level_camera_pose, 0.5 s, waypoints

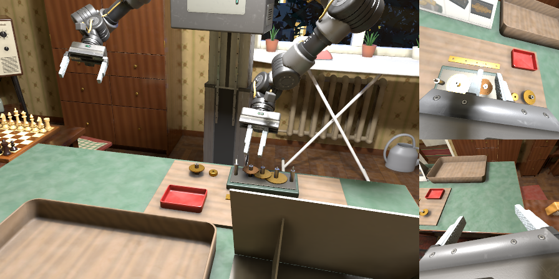R -409 282 1080, -7 60 -80, -99 -13 0, 110. L 133 419 840, -22 69 -69, -96 -5 26, 28. Base. Camera 539, 1 42 91, 100 -3 0
R398571520493560420401487500110 L533605460478569431404495526028 B500500500

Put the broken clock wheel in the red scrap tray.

R398570520 L533610463472565430407500537028
